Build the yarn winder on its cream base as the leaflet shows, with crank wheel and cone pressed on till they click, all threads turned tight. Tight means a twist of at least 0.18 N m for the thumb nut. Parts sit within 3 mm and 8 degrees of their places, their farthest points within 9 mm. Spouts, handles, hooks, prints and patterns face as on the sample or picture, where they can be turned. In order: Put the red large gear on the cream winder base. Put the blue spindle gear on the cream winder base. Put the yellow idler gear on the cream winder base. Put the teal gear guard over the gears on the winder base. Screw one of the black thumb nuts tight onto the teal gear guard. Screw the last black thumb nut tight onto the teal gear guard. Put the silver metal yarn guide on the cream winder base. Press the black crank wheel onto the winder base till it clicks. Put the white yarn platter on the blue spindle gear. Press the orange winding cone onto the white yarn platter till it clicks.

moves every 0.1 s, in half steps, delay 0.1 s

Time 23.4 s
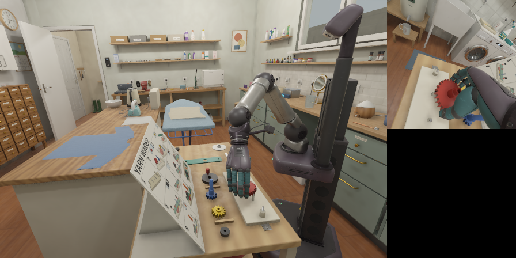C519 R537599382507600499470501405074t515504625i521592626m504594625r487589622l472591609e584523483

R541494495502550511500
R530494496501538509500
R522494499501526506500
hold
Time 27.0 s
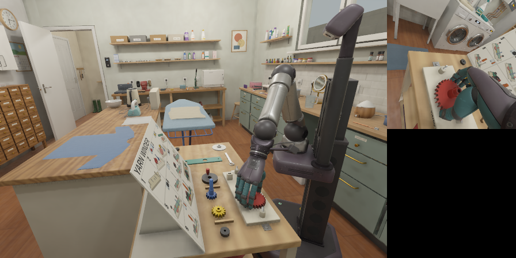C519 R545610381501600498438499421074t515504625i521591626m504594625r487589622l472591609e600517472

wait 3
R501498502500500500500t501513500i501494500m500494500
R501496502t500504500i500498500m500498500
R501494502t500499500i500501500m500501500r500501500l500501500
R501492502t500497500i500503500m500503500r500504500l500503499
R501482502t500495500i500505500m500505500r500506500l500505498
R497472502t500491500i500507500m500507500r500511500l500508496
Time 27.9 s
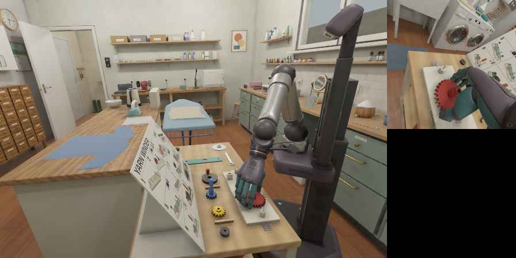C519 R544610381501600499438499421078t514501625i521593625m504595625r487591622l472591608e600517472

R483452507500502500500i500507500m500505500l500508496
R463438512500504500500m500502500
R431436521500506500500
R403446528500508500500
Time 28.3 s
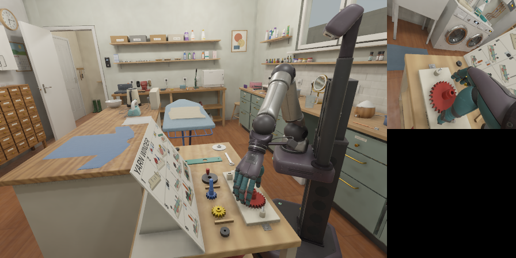C519 R542604382501600499438499422093t514493624i521602625m504602625r487601622l473598606e600516474

R384460535501510502500
R376468537501510502500
R382474536501510502500t501500500
R396478532501510502500
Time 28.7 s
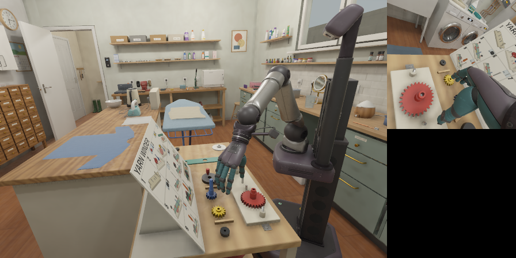C519 R526597386500600499434500425094t514493624i521602625m504601625r487601622l473599605e595518476

R418482527
R442486520
R466492513
R485494506500502500500
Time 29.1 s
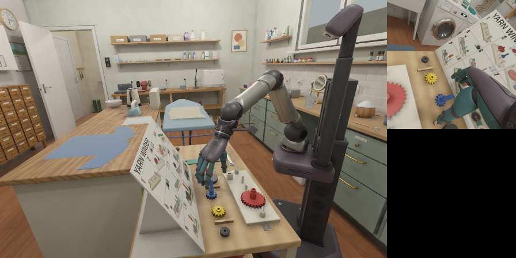C519 R511594391500600500431500428094t515493624i521602625m504601625r487601622l473599605e588522476

hold
hold
hold
R503508501t500506500i500494500m500494500r500495500l500494503
R503518501501500502500t500512500i500488500m500488500r500489500l500488504
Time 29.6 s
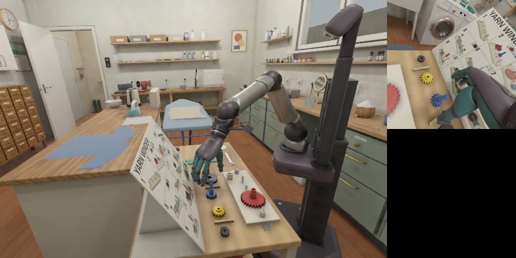C519 R509594391500600500430500428094t515493624i521602625m504601625r487601622l473599605e587523476

R505530501m500488500l500488503
R505538501t500510500i500490500m500488500r500489500l500494501
R505544501t500507500i500496500m500494500l499501499
R503548501t500506500i500497500m500499500r500494500l499502498
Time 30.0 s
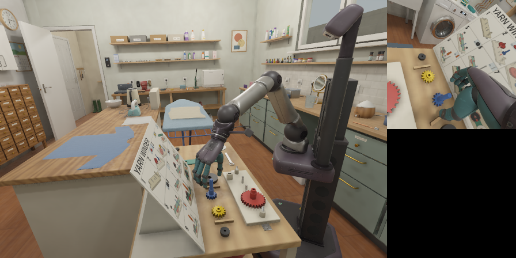C519 R509598391500600500430500428069t515505625i521589626m504588625r487590622l474583611e586523475

R501550502t500503500i500497500m500496500l499503498
R501552502t500503500i500496500m500495500r500496500
R503550501t500503500i500496500l499499499
R503548501t500501500i500500499m500499500l500498500
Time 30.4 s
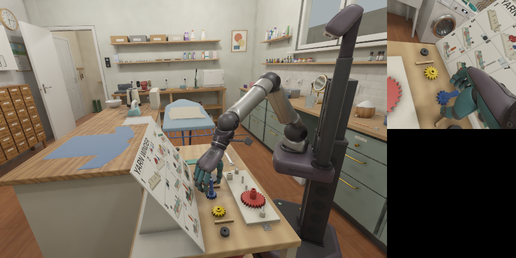C519 R509605391500600500430500428058t515510625i521584626m504583625r488584622l473585609e585525474

R503540501t500510499i500495499m500498499
R503532501t499500500i501500500m500499500
R501518502t500508499i500495500m500497500
Rt500496500i500500501m500501500
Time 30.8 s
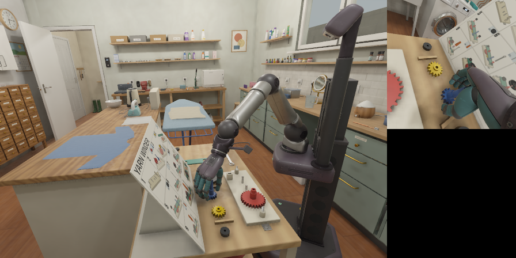C519 R509612391500600500430500428049t515517624i521580625m504580625r488582622l473583609e583527473

Rm500501500
hold
hold
R503498501
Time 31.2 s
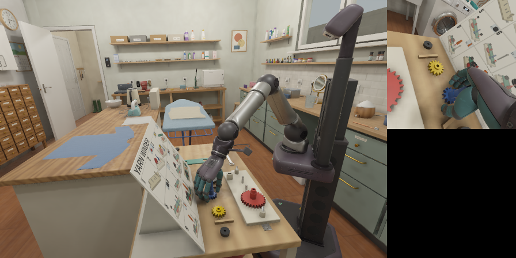C519 R509614391500600500430500428052t515513624i521581626m504581625r488582622l473583609e583527473

Rt500506500i500493499m500494500r500494500l500494500
Rt500512500i500488499m500488500r500488500l500487500
Rt500512500i500488500m500488500r500488499
Rt500510500i500495500m500495500r500494499l500495500
Rt500501500i500499500m500500499r500495500l500496500
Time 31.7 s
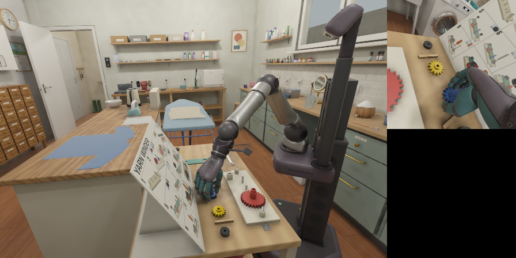C519 R509614391500600500430500428035t515520625i521571626m504572626r488571622l473572609e583527473

Rt501509498i500497499m500498499r500497500
Rt501516496i500492498m500495498
hold
Rt500513497i499491498m501493499r500497500l500498500
Ri499494499m501491499
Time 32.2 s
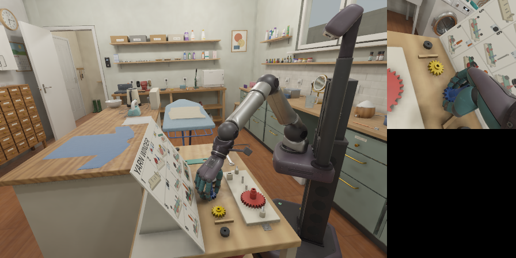C519 R509614391500600500430500428032t516524624i521569625m503573625r488567621l472569609e583527473

Rm501491498
hold
hold
R504484502
R506468503
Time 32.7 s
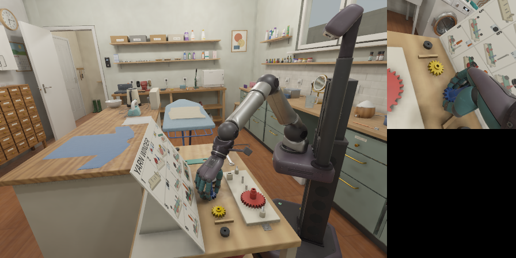C519 R509614391500600500430500428032t516523624i521568625m503573626r488564622l472567609e583527473

R521442509
R540428516500498500500
R570430529500496500500
R596440542500492500500
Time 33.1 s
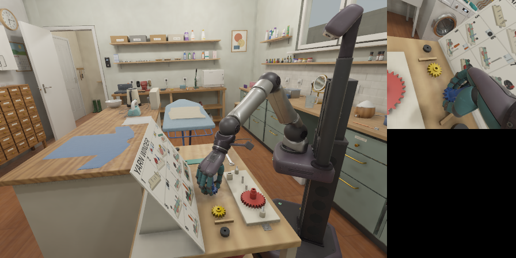C519 R511609392500600500430500428032t516523624i521568625m503573626r488564622l472567609e586524475

R617456550500492500500
R624468555501490502500t499513497
R621478553499492503500t500515496i500494498m501491497
R608484546501492502500t500517496i499493498m501490497
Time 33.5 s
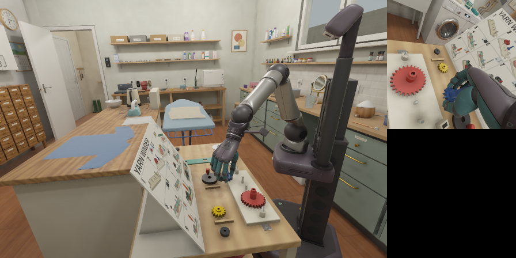C519 R527599399499600500433499426032t516523624i521568625m503573626r488564622l472567609e599515483

R580498534500494500500t500518495i499492498
R552508523t500516496i499494499
R529512513t500512497i500496499m501491497
R513508506
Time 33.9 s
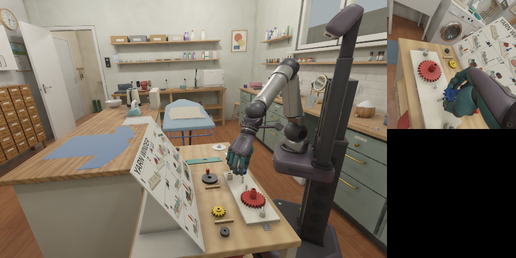C519 R541598405498600500436498423032t515523624i521568625m504573626r488564622l472567609e612510488

hold
Rm501492498
hold
hold
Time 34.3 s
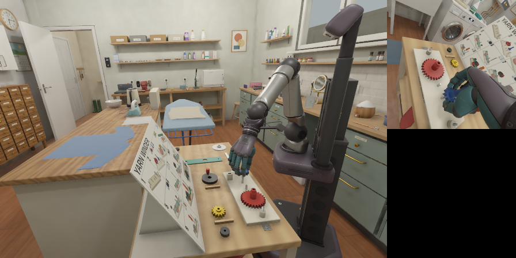C519 R542599406499600500436499423032t515523624i521567625m504572625r488564622l472567609e612510488

hold
hold
R503502501502498503500
R503504501504498507500
R504508500503496510500
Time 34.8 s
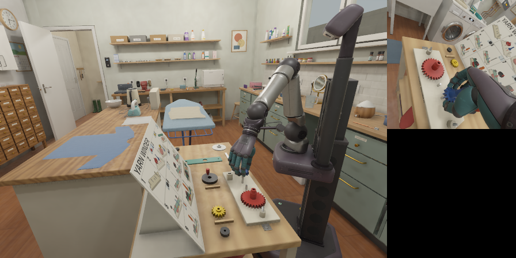C519 R542600406498600500436499423032t515523624i522568625m504573626r488564622l472567609e612510488

R504508500503496510500
R503510501
R503510501
R501512502
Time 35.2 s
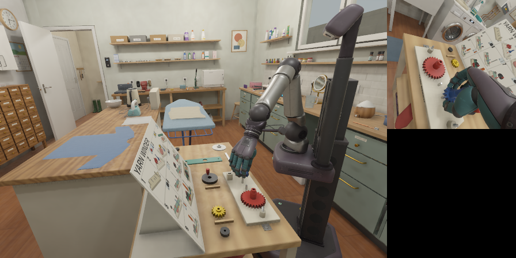C519 R543601406494600502438497422032t515523624i522568625m504573626r488564622l472567609e613510487

R502512499
R503512501
R503512501
R501514502
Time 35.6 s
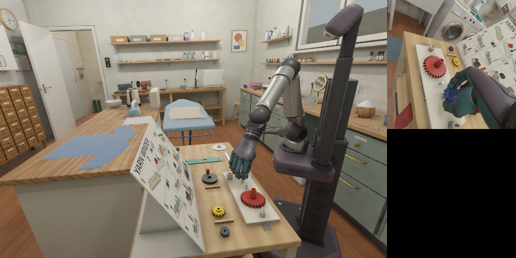C519 R542603405493600502438497422032t515523624i522568625m504573626r488564622l472567609e612510487

R501514502
R501514502
R503512501
R503512501
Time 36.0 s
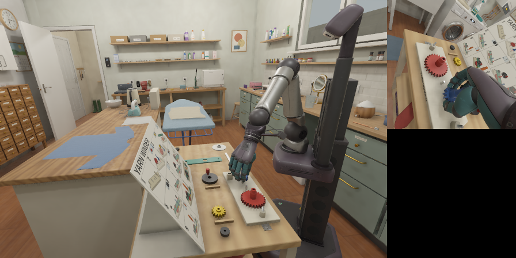C519 R542605405493600502438497421032t515523624i522568625m504573626r488564622l472567609e611510486

R503512501
R503512501t501512498m500491497
R503512501
R503514501
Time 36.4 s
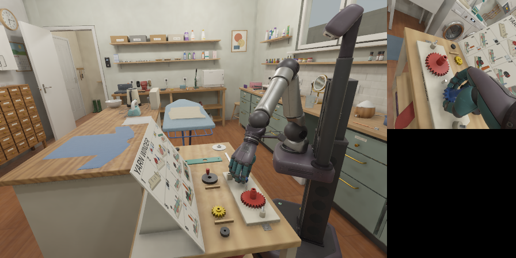C519 R542608406493600502438497422032t515523624i522568625m504573626r488564622l472567609e610511486

R503514501
R503514501
R501512502t501514497i499496499m501491497
Rt501516497i499495499m501490497
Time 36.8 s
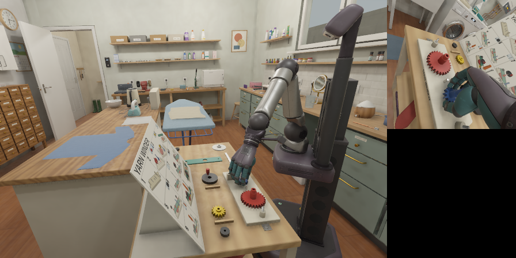C519 R542610405493600502438497422032t515523624i521568625m503572626r488564622l472567609e609511485

Rt501517496i499494499
R503498501t501519496i499493499m501489497
Rt501519495i499492498m501488496r500499500l500499500
hold
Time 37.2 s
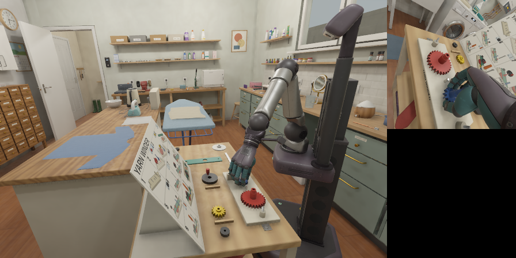C519 R542610405494600502438498422031t515523624i521567625m503572626r488564622l472567609e609511485

Rt501519495
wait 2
Rt501511498i500496499m501493498
R501496502t500501500i500499500m500499500
R501494502t500498500i500502500m500502500r500502500l500502500
R501492502t500496500i500504500m500504500r500505500l500505500
R501482502t500491500i500511500m500509500r500512500l500514500
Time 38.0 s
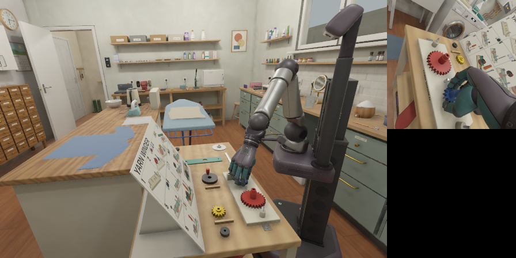C519 R543610405493600502438497421035t515521624i521569625m503574626r488564621l472567609e609511485

R501466502t500487500i500517500m500512500r500518500l500515500
R500438500500502500500t500491500i500512500m501507499r500514500l501512500
R497412495500506500500r500510500
R483392480500514500500r500504500l500504500
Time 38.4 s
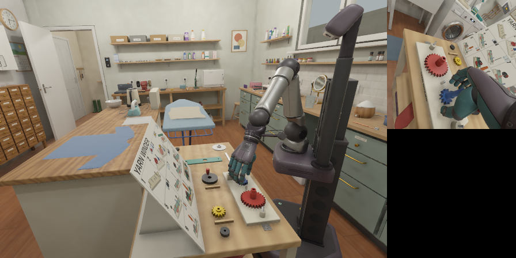C519 R542604405493600502438497422059t515510624i521584625m504584625r488582622l473583609e611510486

R469388462499524498500
R452412442498534497500
R443446429498542497500l500501500
R433482421498548497500
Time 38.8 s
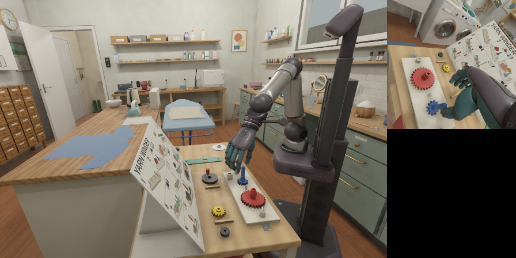C519 R537589399495600502428498430059t515510624i521584625m504584625r488584622l472586609e613510485

R431506417496552498500
R430518416496552498500
R430526416496552498500
R430528416496552498500
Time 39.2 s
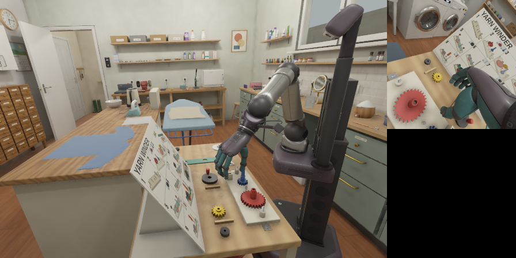C519 R527589386498600502412499452059t515510624i521584625m504584625r488584622l472587609e604515472

R431534417497550499500
R443550429497544499500
R456566444497534499500
R474568467498522501500
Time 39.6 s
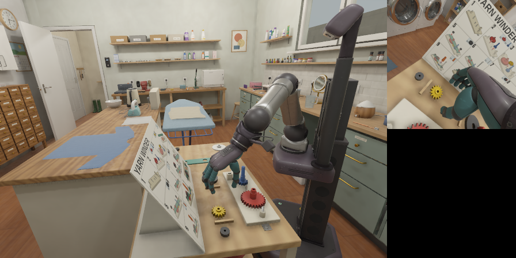C519 R516595374500600501403500476059t515510624i521584625m504584625r488584622l472587609e595525455

R487558482498512501500
R496536493
R499518498
hold
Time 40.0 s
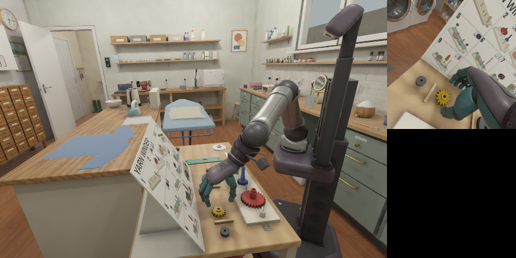C519 R514604371500600500401500483059t515510624i521584625m504584625r488584622l472587609e592532448

hold
hold
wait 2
R501508502
R501520502
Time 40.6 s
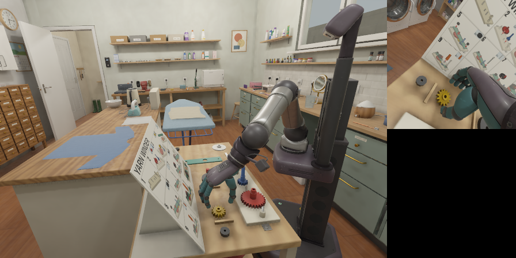C519 R513605371500600500401500483059t515510624i521584625m504584625r488584622l472587609e592532448

R501534502
R501544502
R501542502
R501534502
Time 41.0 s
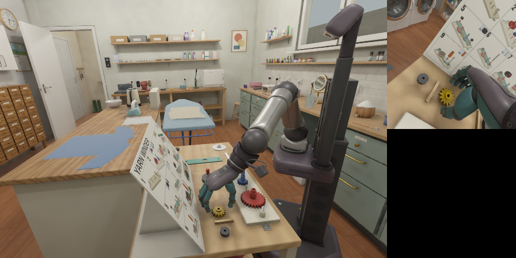C519 R513610371500600500401500483059t515510624i521584625m504584625r488584622l472587609e592533447

R501522502
hold
hold
hold
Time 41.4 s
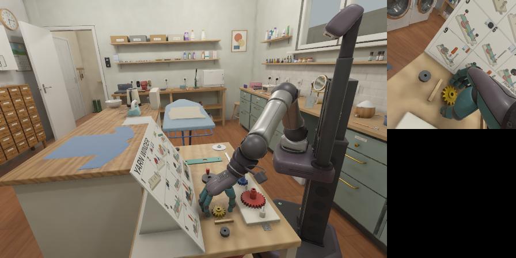C519 R513614371500600500401500483059t515510624i521584625m504584625r488584622l472587609e591534446

hold
R503498501
Rt500506500i500494500m500494500r500494500l500494500
Rt500512500i500488500m500488500r500488500l500488500
Rt500512500i500488500r500488500
Rt500503500i500497500m500497500r500495500l500495500
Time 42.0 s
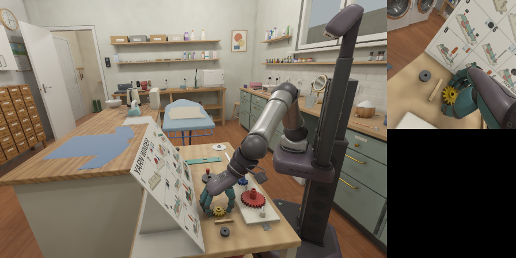C519 R513614371500600500401500483044t515517625i521576625m504576625r488576622l472578609e591534446

Rt500505499i500498500m500499500r500496500l500496500
Rt501513497i500495499m500498499
Rt501520496i500490498m500496499
Rt501517496m500495499
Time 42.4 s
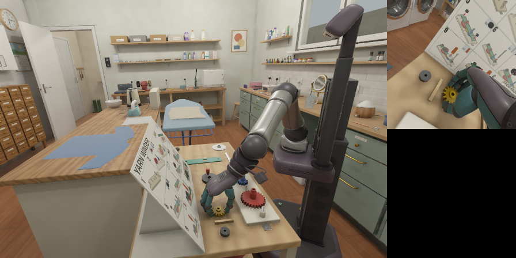C519 R513614371500600500401500483038t515522624i521574625m504575625r488571622l472573609e591534446

Rt501517497i499488498m500493499r500498500l500498500
Rt502517496i499487497m500492498r500497500l500497500
hold
Rt502518496i499487498r500498500
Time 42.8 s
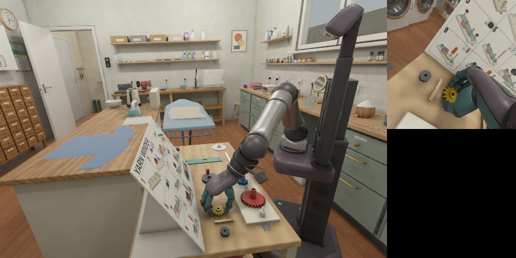C519 R513614371500600500401500483036t515523624i521573625m504574625r488568622l472570609e591534446

hold
hold
R502484503
R506466506t501519495i500487497m501492499r500499500l500499500
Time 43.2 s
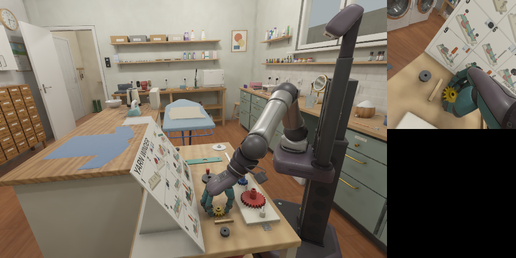C519 R513614371500600500401500483036t516522624i521573626m504573625r488567622l472570609e591534446

R519446517500502500500
R539434531
R566440554500504500500
R591454572500506500500
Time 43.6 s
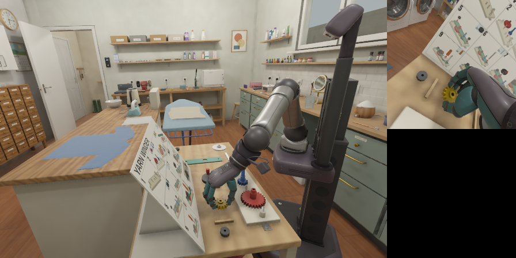C519 R516606373500600500401500484035t515522624i522573625m504573626r487567622l472569609e593531449

R605470585501508502500
R608480590503510501500
R603486586503510501500
R591490577502508499500
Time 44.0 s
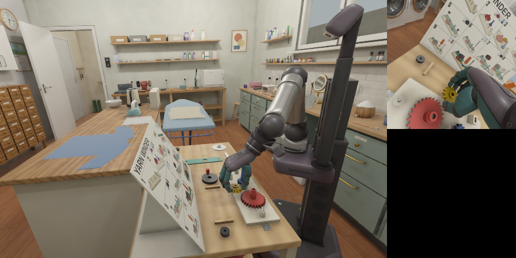C519 R531601386499600500401499488035t515522624i522573625m504573626r487567622l472569609e606519458

R568500558
R545510538
R524514521
hold
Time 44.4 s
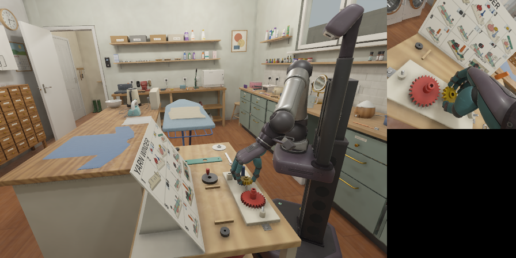C519 R542601394499600500400499491035t515522624i522573625m504573626r487567622l472569609e615513466

hold
hold
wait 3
Rt500520495i499487497m500492497r500499500l500499500
hold
